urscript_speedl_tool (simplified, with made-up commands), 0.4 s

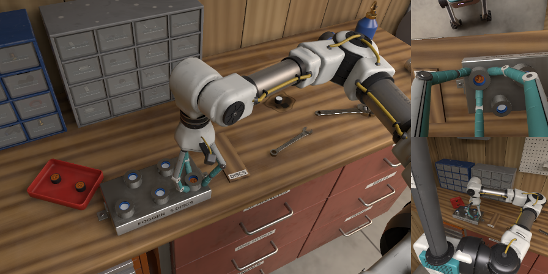R -3 674 501, 0 100 0, -99 0 12, 35, tips 0 -24 199, 20 12 199, -21 12 199. Camera 725, 3 72 69, 100 -4 0

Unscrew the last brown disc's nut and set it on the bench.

speedl(in_tool([-0.001, -0.002, 0.001, 0.01, 0.00, -2.14]), a=5)
rq_move(226)
set_thumb([0.000, 0.006, -0.003])
set_index([-0.008, -0.006, -0.005])
set_middle([0.007, -0.004, -0.003])
